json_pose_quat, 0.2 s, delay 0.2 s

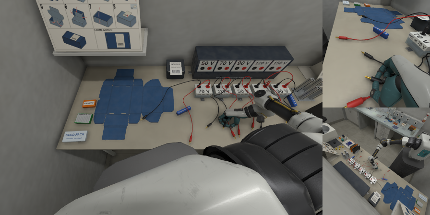R 202 -458 -4, -27 38 -88, 81 58 0, 0, tips 18 37 105, 19 56 107, 6 44 69, -10 40 61, -21 40 55. Base. Head -20 60. Camera 52 -29 714, 46 -17 -87, -34 -94 0
{"arm": {"position": [0.202, -0.458, -0.004], "rotation": [0.215, -0.442, -0.863, -0.112], "gripper": 0.000, "thumb": [0.018, 0.037, 0.105], "index": [0.019, 0.056, 0.107], "middle": [0.006, 0.044, 0.069], "ring": [-0.010, 0.040, 0.061], "little": [-0.021, 0.040, 0.055]}, "base": [0.000, 0.000, 0.000], "head": [-0.350, 1.051]}

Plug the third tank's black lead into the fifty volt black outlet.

{"arm": {"position": [0.202, -0.458, 0.004], "rotation": [0.216, -0.425, -0.873, -0.100], "thumb": [0.022, 0.066, 0.083], "index": [0.026, 0.028, 0.083], "middle": [0.006, 0.044, 0.064], "ring": [-0.010, 0.040, 0.058], "little": [-0.021, 0.041, 0.052]}}
